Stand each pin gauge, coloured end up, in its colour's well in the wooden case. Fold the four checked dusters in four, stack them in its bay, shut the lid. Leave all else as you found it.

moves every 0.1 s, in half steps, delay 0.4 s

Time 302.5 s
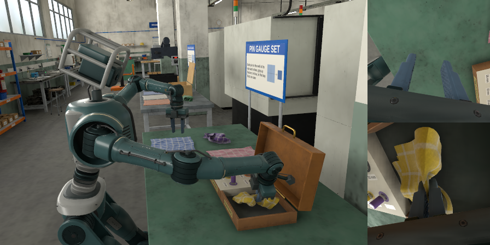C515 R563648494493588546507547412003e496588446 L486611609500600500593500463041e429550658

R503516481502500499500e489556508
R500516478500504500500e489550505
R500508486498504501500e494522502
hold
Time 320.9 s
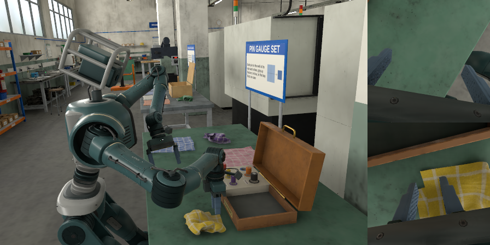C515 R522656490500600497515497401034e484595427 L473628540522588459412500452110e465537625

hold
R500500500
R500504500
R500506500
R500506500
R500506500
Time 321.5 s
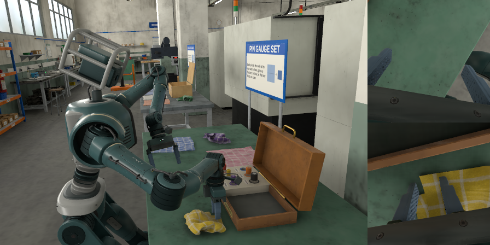C515 R522658490500600497515497401034e484596428 L473628540523588459412500452110e465537625

R500508500
R500508500
hold
hold
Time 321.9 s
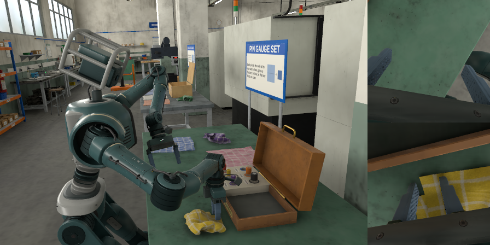C515 R522659490500600497515497401034e484596428 L473628540523588459412500452110e465537625

hold
R500506500500500500466
hold
hold
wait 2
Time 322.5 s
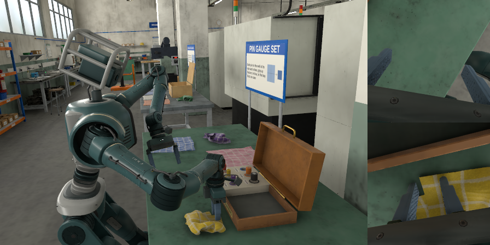C515 R522660490500600497515497401034e484596428 L473628540523588459412500452110e465537625

hold
hold
hold
hold
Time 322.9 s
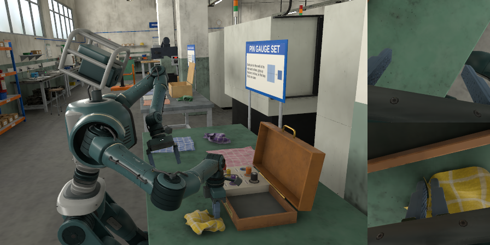C515 R522659490501600496515496401002e484596428 L473628540523588459412500452110e465537625

hold
R497496495503500500500
R494486492506502501500
R495478489
R496476491503504500500
R498476490503504500500
R496474488506504501500
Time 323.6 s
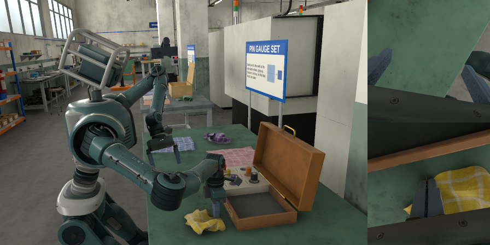C515 R522658489500600498515498401001e483596426 L473628540522588459412500452110e465537625

R490472478510512503500
R484470467511522505500
R482470461513528505500
R482470461516528506500
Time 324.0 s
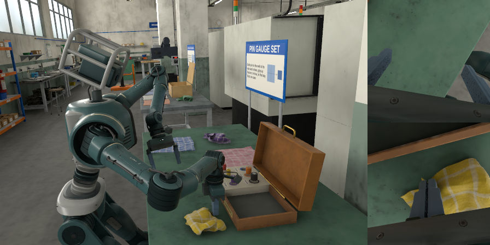C515 R521653487500600501512501401001e481593423 L473628540522588459412500452110e465537625

R484470460516528506500
R484472460515528507500
R485482464514530510500
R484494470514530510500
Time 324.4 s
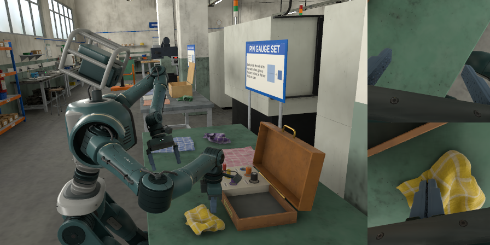C515 R517647479498599511494511401001e473590414 L473628540522588459412500452110e465537625

R485500471515530511500
R485500469514530512500
R487500468514530512500
R488502472512528511500
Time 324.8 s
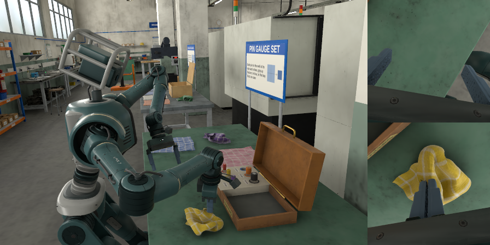C515 R514643472496598521474519405001e463586407 L473628540522588459412500452110e465537625

R493502483509518506500
hold
R499500498
hold
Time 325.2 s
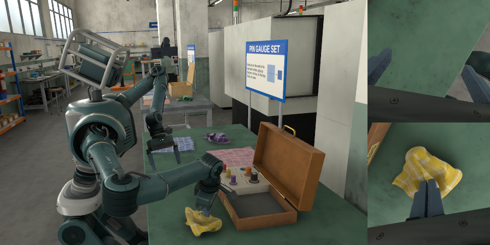C515 R511643466494595532453526416001e455583402 L473628540522588459412500452110e465537625

hold
hold
L515504487503488505460
L529510472504474509460
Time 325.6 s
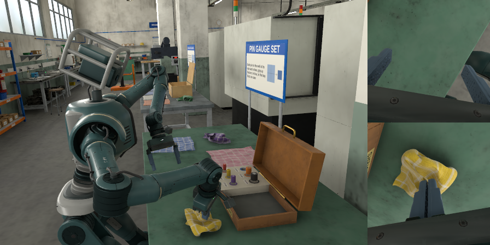C515 R510643464495594535448527419001e453582402 L473628540523588459412500452110e465537625

L536512465506468513460
L535510466506466513460e531498439
L535510466505466511460e526498440
L535510466504468512460
L533510467505468514500
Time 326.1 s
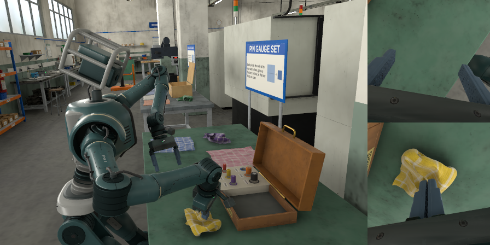C515 R510643464495594535448527419001e453582402 L477630536523590464419497442090e470537617

L533510467506468513500
L532510465505468511500
L533510467505468511500
L533510467505468511500
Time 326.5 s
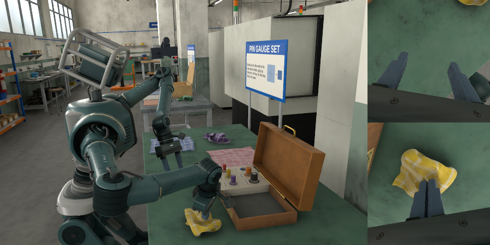C515 R510643464495594535448527419001e453582402 L484632529522594473435493424054e475538605

L532510465506468513500
L532510465506468513500
L532510465505468511500
L532510465505468511500
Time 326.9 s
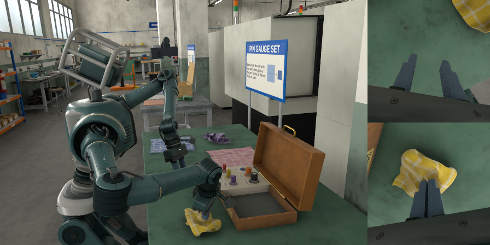C515 R510643464495594535448527419001e453582402 L491634522518597483456492411037e479542594

L532510465504466512500
L532510465504466512500
L532510465505468511500
L532510465506468513500
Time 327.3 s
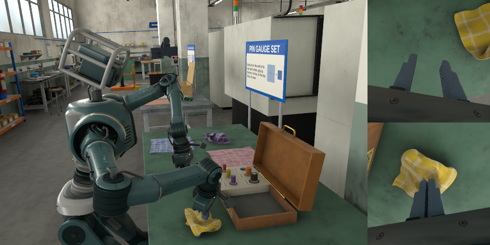C515 R510643464495594535448527419001e453582402 L499636514512599492482495402037e481547584

L529508468505470511500
L518504480503482508500
L507502493501494502500
hold
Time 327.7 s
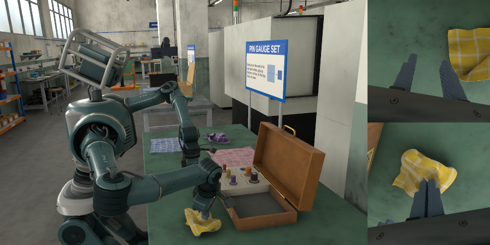C515 R510643464495594535448527419001e453582402 L505638507504600498504498400037e482555573

hold
L510518486499504498500
L518538470496506498500e502548479
L521548463494508499500e504572475
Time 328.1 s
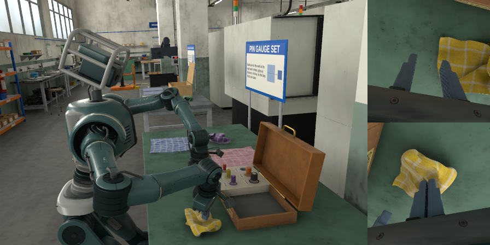C515 R510643464495594535448527419001e453582402 L508639503500600500515500401037e482558569

L520546466494506499500e500568476
L514544478
Re500498500 L504542492499502498500e499540491
L503542500e500542500
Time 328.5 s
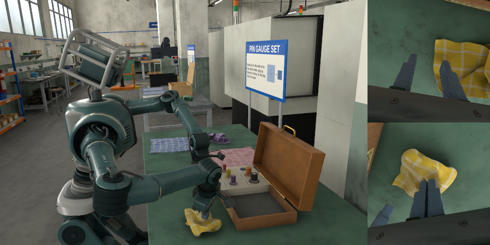C515 R510643464495594535448527419001e453582402 L511646498500600498511498401037e483567565

L501540502
L500524500
hold
hold
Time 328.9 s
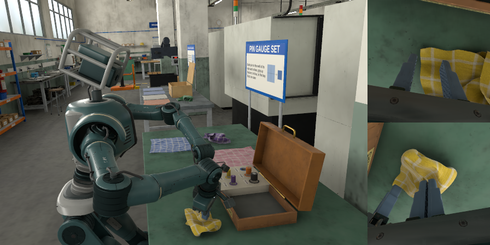C515 R510643464495594535448527419001e453582402 L513654496501600497510497401037e482577563

hold
L500500500
L500502500
L500504500
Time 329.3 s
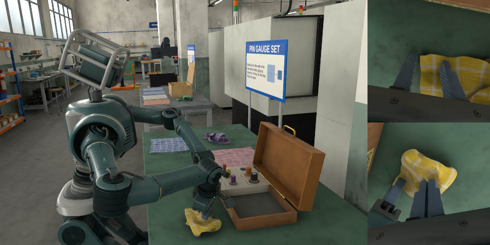C515 R510643464495594535448527419001e453582402 L513658496501600496510496401037e482579562

L500506500
L500506500
L500506500
L500506500
L500506500
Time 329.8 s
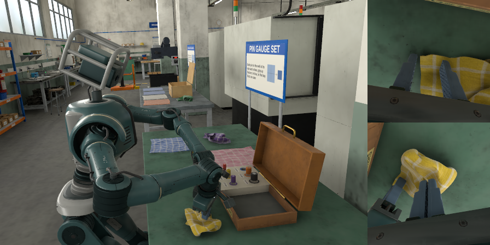C515 R510643464495594535448527419001e453582402 L513659496501600496510496401037e482579562

L500506500
hold
hold
L500506500500500500464
hold
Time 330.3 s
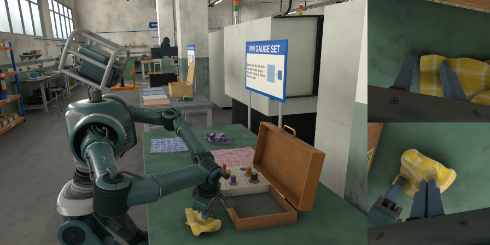C515 R510643464495594535448527419001e453582402 L513659496501600496510496401037e482580562

hold
hold
L500506503503500500500
hold
hold
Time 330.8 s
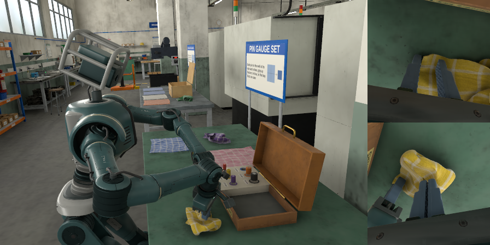C515 R510643464495594535448527419001e453582402 L513659495501600495510495401016e482580562

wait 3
R501494502497504500500 L496494508503496500500
R501488502494506502500 L494482512506494501500
R501482502494506502500 L494472512507492503500
R501482502494506502500 L492468513505490504500
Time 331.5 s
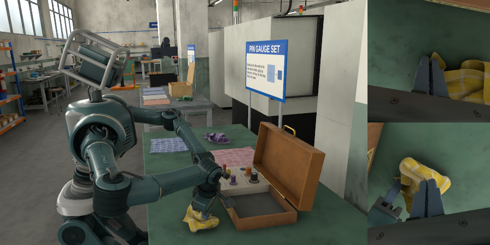C515 R510643464495594535448527419001e453582402 L513659495501600496510496401003e482580562

R499476506493508500500 L488462525504482502500
R496470512491512501500 L486454539502474499500
R494466516488514501500 L484448548500470500500
R494468516488514501500 L484448548500468500500
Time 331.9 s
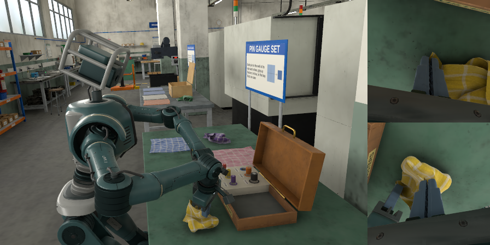C515 R510640465495595531444523420001e454582402 L511654498500600500515500401003e482576563

R496468515490514502500 L483450546500468500500
R495468513490514502500 L483450546500468500500
R496466515490514502500 L484448548500468500500
R496468515488514501500 L484448548501468502500
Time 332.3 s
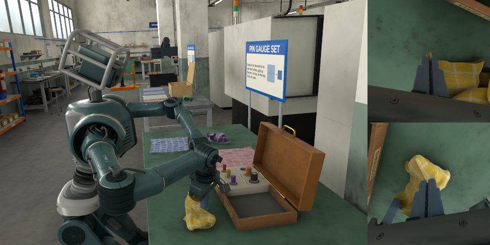C515 R509633468497597524437517424001e457582403 L508644507500600500535500406003e485566574

R496468515490514500500e525490514 L483450546501468502500
R495466513491514501500 L485450545500468500500
R493466515490514502500 L485448545500468500500
R494468516490514502500 L484450548500468500500
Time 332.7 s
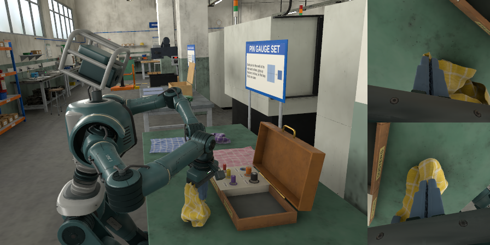C515 R509626471498599516429510430001e462582405 L505633517500600501556500417003e484557586

R498462526491516501500 L489450547500466500500
R501456533494518502500 L494448548500464500500
R503454539496518501500 L496448547500462500500
R503454539496518501500 L496448547500462500500
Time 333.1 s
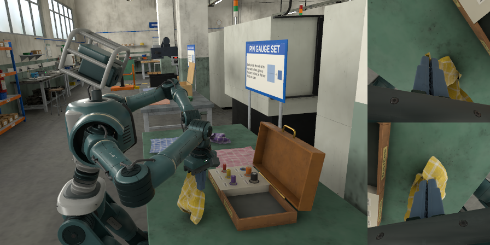C515 R508619474498600509422505437001e467580409 L502622527500600501574500433003e481549596

R503452539494518499500e540466533 L496448547500462500500
R502452538494518499500e535450532 L497448548500462500500e484484523
R504454537496520501500e529442531 L497448548500462500500e471474539
R504454537496520501500e525440532 L497448548500464500500e466468538
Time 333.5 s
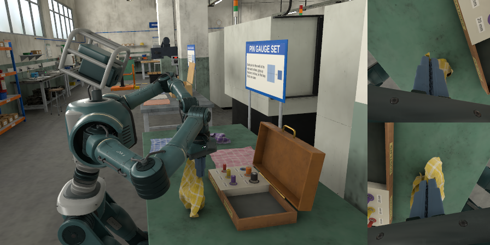C515 R508609482499600506415502448001e477578416 L501611537500600500589500455003e476542606

R502454538496518501500e520438532 L496448547500462500500
R501454540496518501500e518432539 L496448549500464500500
R505454545497518500500e517440542 L500450556500472500500
R507452551500516500500e519450548 L502452562501480502500
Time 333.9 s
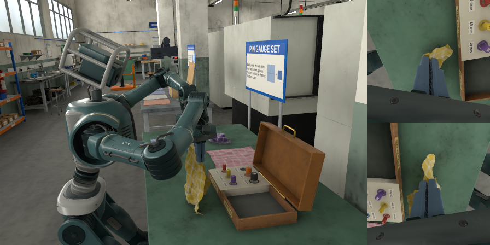C515 R509599490500600502408500461001e483566423 L501600547500600500598500481003e470536615

R507454556500514500500e516446550 L504454565501484502500
R506454557500514500500e513448554 L504452565500484500500
R506454557500514500500e512456555 L504452565500484500500
R507458551500514500500e508458553 L504456561502484499500
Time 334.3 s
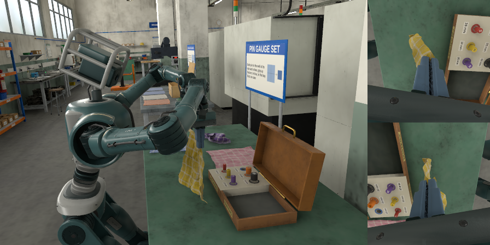C515 R510589500500600500404500473001e487554431 L501589558500600500600500502003e463532623

R505474531500510500500e501470533 L503474539
R501490509 L501490516
hold
L502500499501500502500
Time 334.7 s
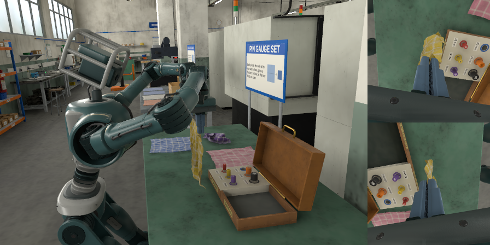C515 R512579512500600500401500483001e490544443 L502580571500600500599500514003e456531630

hold
hold
hold
hold
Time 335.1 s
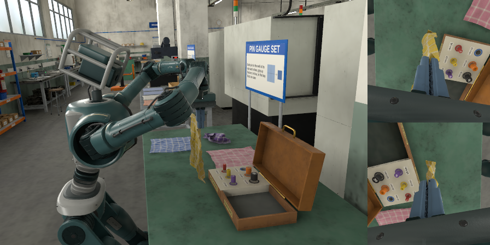C515 R512578513500600500401500485001e490542445 L502578573500600500599500515003e455530631

hold
hold
R541502506 L539502507502500499500
R572504513499496498500 L571502511
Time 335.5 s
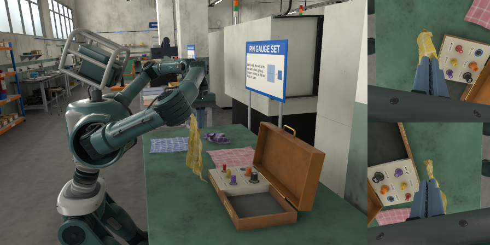C515 R512578513500600500401500485001e490542444 L502578573499600500599501515003e455530631

R560506509 L560504509
L524504503
L502500499
hold
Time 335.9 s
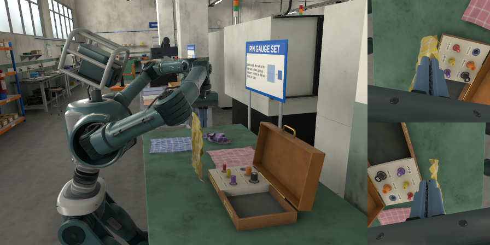C515 R519578515500600500401500484001e491542448 L509578574500600500599500516003e458532628

hold
B500502500
B499505500
B498509500
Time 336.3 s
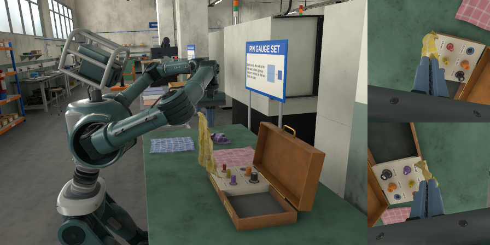C515 R521578515500600500401500483001e492543450 L512578574500600501599500515003e460532627

B497513500
B496518500
B495521500
B495525500
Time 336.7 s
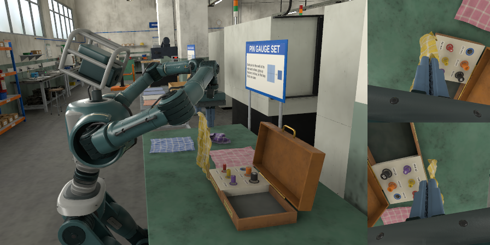C515 R521578517500600500401500483001e491543451 L512578576500600501599500515003e459532629

B494528500
B494531499
B493533499
B492535500
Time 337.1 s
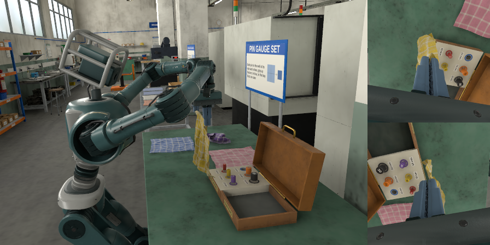C515 R518578525500600500401500483001e488543459 L508578584500600501599500515003e456532637

B492536500
B492538500
B492539499
B492539499
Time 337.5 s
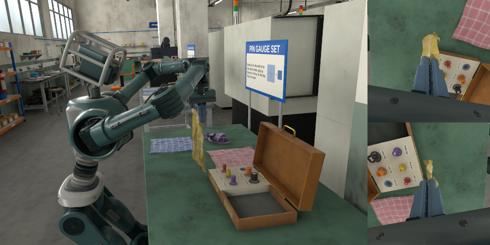C515 R512578540500600500401500484001e483543473 L503578599500600501599500515003e451532651

B492539500
B491539500
B491538500
B492536499
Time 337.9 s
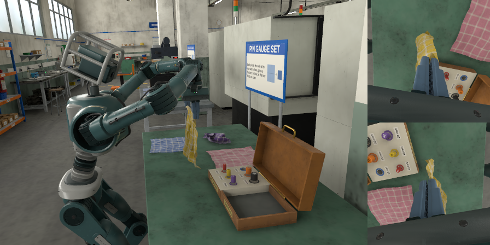C515 R507578554500600500401500484001e477543488 L498578613500600501599500515003e446532666

B493534500
B494532500
B494530500
B494527499
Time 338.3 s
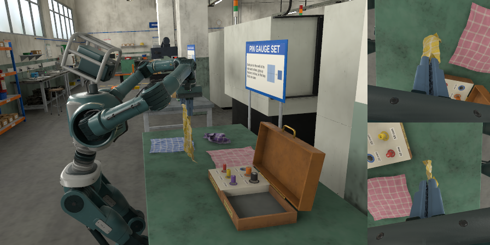C515 R501578569500600500401500484001e471543504 L492578629500600501599500515003e440532682

B495523500
B496519500
B497516500
B497512500
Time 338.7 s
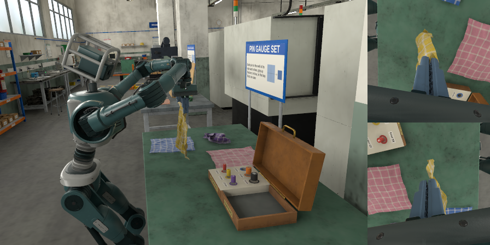C515 R497578582500600500401500484001e467543516 L488578641500600501599500515003e435532694

B498508500
hold
hold
hold
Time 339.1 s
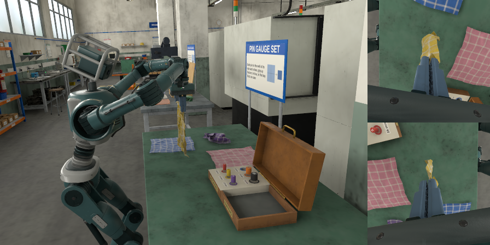C515 R494578589500600500401500484001e464543523 L485578648500600500599500515003e433532701

hold
hold
R528504505500500500500 L528504505
R557508512 L556508510500500500500
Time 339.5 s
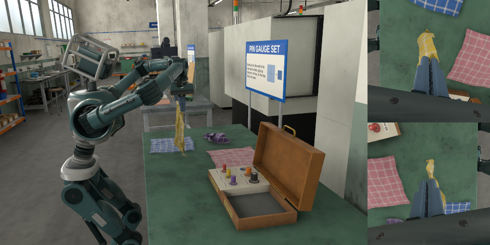C515 R494578589500600500401500484001e464543523 L485578648500600501599500515003e433532701

R572514513 L571512514
R572516513 L571514514
R570514512 L570512512
R571514511 L570510512
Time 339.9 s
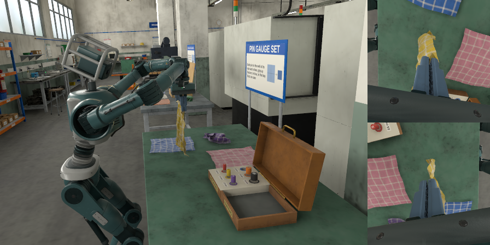C515 R501579591500600500401500484001e465543527 L492579650499600500599501515003e435533699

R571514511 L572512513
R571514511 L572512513
R571514511 L571512511
R568514511 L566510510
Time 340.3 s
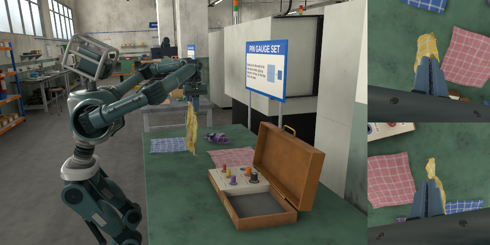C515 R514581593500600500401500484001e469545537 L505581652499600500599501515003e442537692

R543512506 L542508507
R517508500
hold
hold
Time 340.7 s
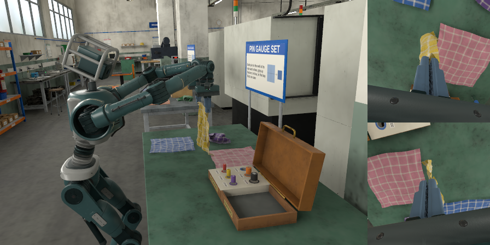C515 R528583595500600500401500484001e470548553 L519583655499600500599501515003e450543679

L503502500
hold
hold
hold
